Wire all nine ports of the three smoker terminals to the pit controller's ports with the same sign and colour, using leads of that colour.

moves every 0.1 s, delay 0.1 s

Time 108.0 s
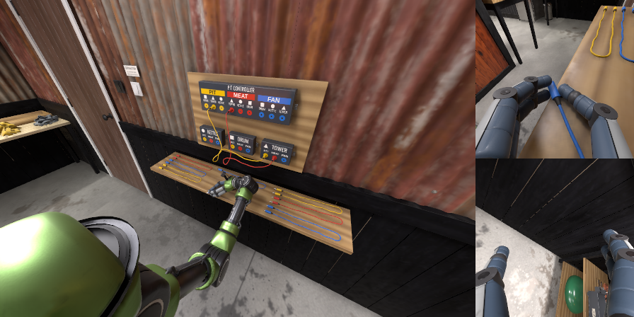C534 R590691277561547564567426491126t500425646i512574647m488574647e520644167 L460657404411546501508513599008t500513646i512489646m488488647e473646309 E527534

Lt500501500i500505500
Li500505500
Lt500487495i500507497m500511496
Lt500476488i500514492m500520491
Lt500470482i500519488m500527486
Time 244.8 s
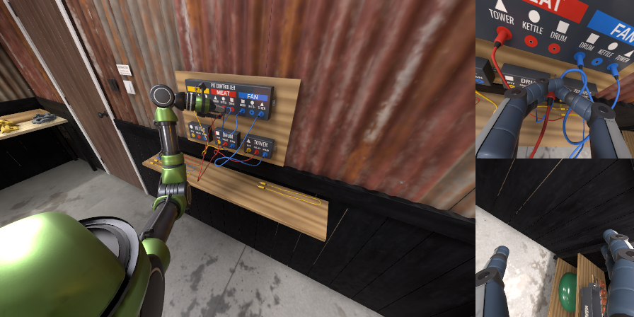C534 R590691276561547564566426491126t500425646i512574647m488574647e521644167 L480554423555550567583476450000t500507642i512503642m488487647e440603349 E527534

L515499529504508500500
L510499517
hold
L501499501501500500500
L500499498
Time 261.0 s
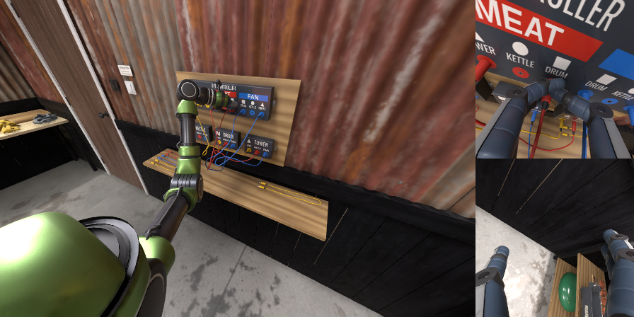C534 R591691277561547564566426491126t500425646i512574647m488574647e521645169 L489554437541552575591478466000t500501638i512505641m488485648e451599353 E527534

L506501509
hold
hold
hold
hold
L506501509
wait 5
L506502509
hold
L507502509
hold
L507501509
hold
L506501509
hold
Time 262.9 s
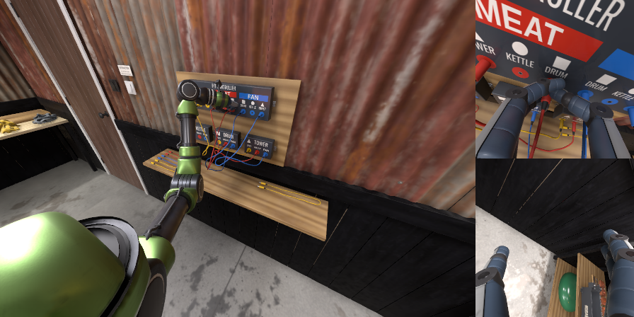C534 R591691277561547564566426491126t500425646i512574647m488574647e522645169 L489554437540552575591478466000t500501638i512505640m488485648e452599353 E527534

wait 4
L506500509
hold
L505500509
L505501509
L505502509
L506503509
L507502508
hold
L508500508
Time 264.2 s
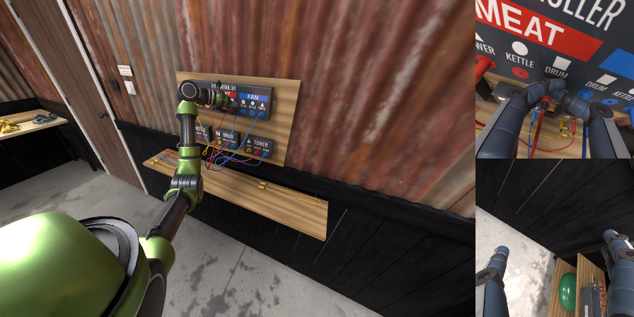C534 R591691277561547564566426491126t500425646i512574647m488574647e522645169 L489554437541552575591478466000t500501638i512505640m488485648e452599353 E527534

L507500508
L506500509
L506501509
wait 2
L502500502
L501499502
L500498500
L499497497
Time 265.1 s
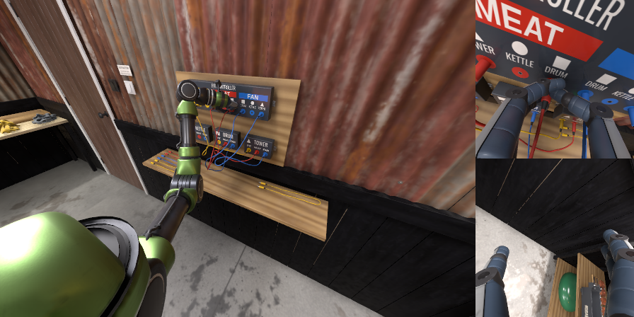C534 R591691277561547564566426491126t500425646i512574647m488574647e521645168 L488554437541552575591478466000t500501638i512505640m488485648e451600352 E527534

L499497497
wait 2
L499497498
hold
Lt500484491i500510494m500526487
Lt500494497i500503498m500509497
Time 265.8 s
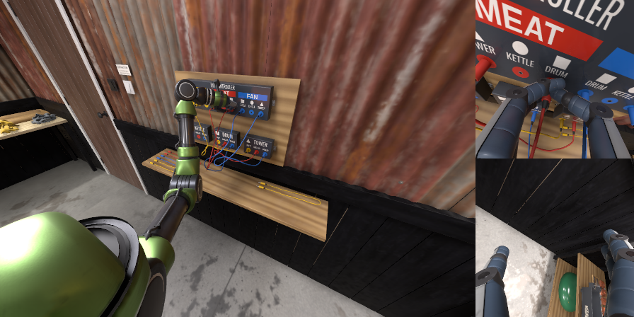C535 R590691276561547564566426491126t500425646i512574647m488574647e520644167 L488554436541552575591478466000t500501639i512505640m488485649e450600351 E527534

Lt500501500i500499500m500499500
Lt500502500i500498500m500498500
Lt500502500i500498500m500497499
Lt500503500i500496500m500497499
Lt500507503i500487503m500499498
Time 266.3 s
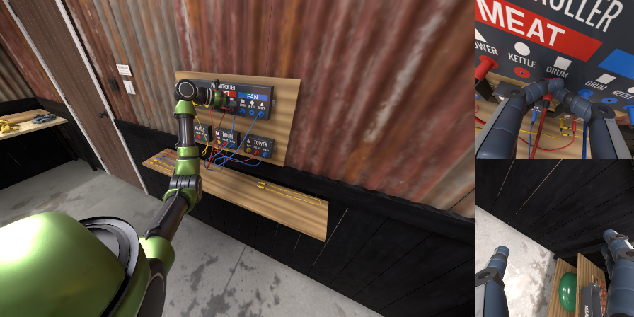C534 R590691276561547564566426491126t500425646i512574647m488574647e521644167 L487553436541552575591478466000t500504639i512503641m488481649e450599351 E527534

Lt500510505i500483505m500501498
Lt500512506i500482506m500503499
Lt500510504m500503499
Li500494502
Lm500503499
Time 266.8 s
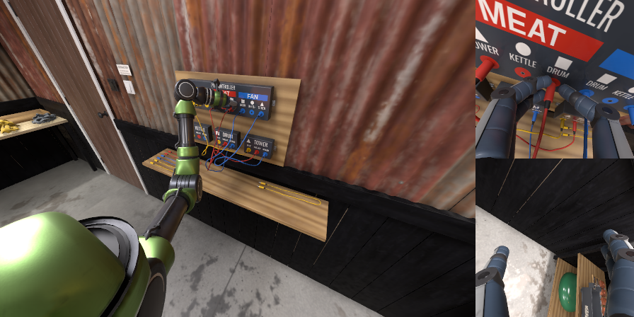C534 R590691276561547564566426491126t500425646i512574647m488574647e521644167 L487553436541552575591478466014t500515644i512486646m488481647e450599351 E527534

hold
L500499498501502500500i500498501m500503499
L498499498502504499500m500503499
L497499498503506499500
L496498498503507498500m500503499
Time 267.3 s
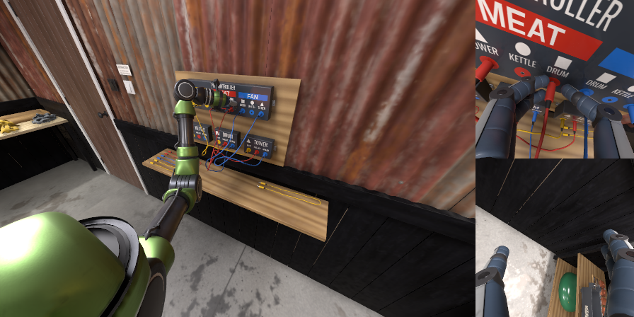C534 R590691276561547564566426491126t500425646i512574647m488574647e521644167 L487553436543551575590478463017t500518645i512484647m488483647e448600351 E527534

L496498497503507498500m500503499
L496498497503506498500
L497498497503506499500i500501500m500501500
L497499498502506499500m500499501
L497499498502506499500
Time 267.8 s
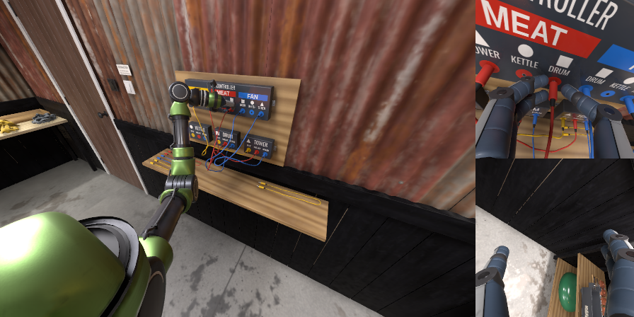C534 R590691276561547564566426491126t500425646i512574647m488574647e521644167 L486553435551546572586478454017t500518645i512483647m488485646e445600351 E527534

L497499498502506499500m500499500
L498498498502504499500
hold
hold
hold
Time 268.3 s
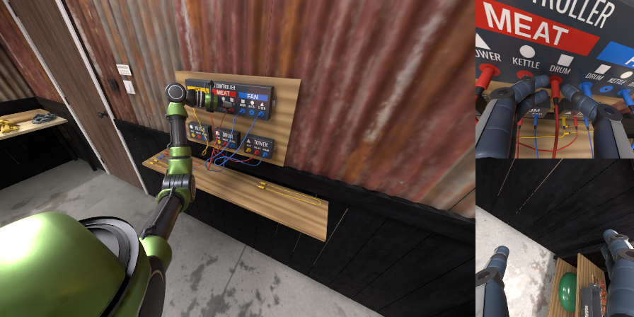C534 R590691276561547564566426491126t500425646i512574647m488574647e521644167 L485553435556544570582477448017t500518645i512484647m488484646e444599351 E527534

L502501498
L503502498500501501500
hold
L502500498
hold
hold
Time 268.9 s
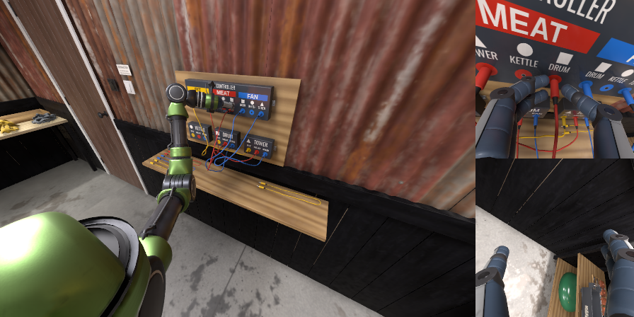C534 R590691276561547564566426491126t500425646i512574647m488574647e521644167 L485554435557544569582478447017t500518645i512484647m488484646e444599351 E527534

Lt500496500i500506499m500504500
hold
Li500505500m500504500
Lt500496500i500504500m500505500
Lt500496500i500504500
Lt500501500i500505500m500500501
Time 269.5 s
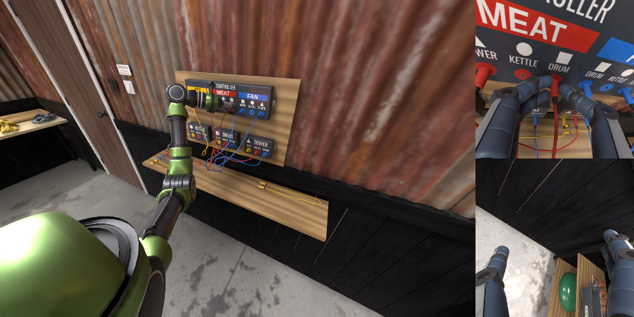C534 R590691276561547564566426491126t500425646i512574647m488574647e521644167 L485554435557544569582478447007t500513645i512490646m488488647e444599351 E527534

Li500505500m500499500
Lt500494498i500503499m500506498
Lt500482492i500510494m500515493
Lt500473485i500517490m500523489
Lt500473483i500517489m500525486
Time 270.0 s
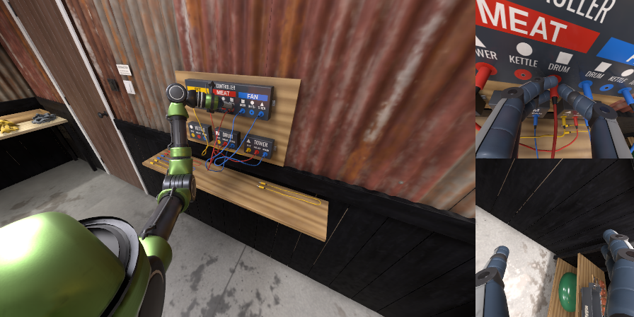C534 R590691276561547564566426491126t500425646i512574647m488574647e521644167 L485554435557544569582478447000t500510644i512499643m488489647e444599351 E527534

Lt500475485i500513492m500527486
Li500511494
Lt500477487
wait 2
L501499500t500473483i500513492m500530483
L503499505t500472482i500514491m500531482
L506499509
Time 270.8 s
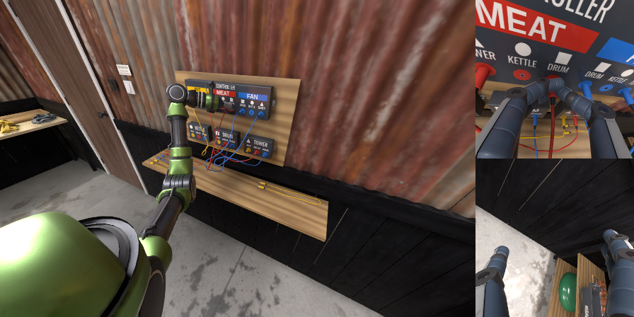C534 R590691276561547564566426491126t500425646i512574647m488574647e521644167 L486554435557545569582478447000t500508643i512504641m488489647e444599351 E527534

L508500511
hold
L507502509t500471481m500529484
hold
hold
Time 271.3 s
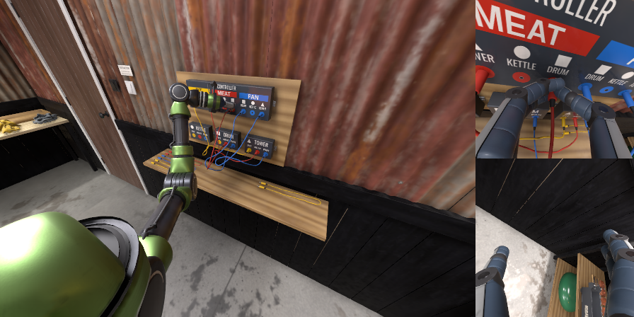C534 R591691277561547564566426491126t500425646i512574647m488574647e521645169 L487554437557545569582478447000t500507642i512504641m488488647e446598353 E527534

hold
hold
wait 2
L501501501
L500501500
L498500499
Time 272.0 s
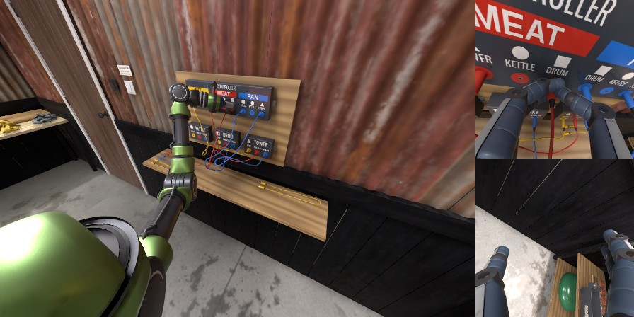C534 R591691277561547564566426491126t500425646i512574647m488574647e521645168 L487554437556545569582478447000t500506642i512504641m488488647e446598352 E527534

L497499497
hold
hold
hold
L498499497t500479488i500510494m500524489
Lt500492496i500504498m500508497
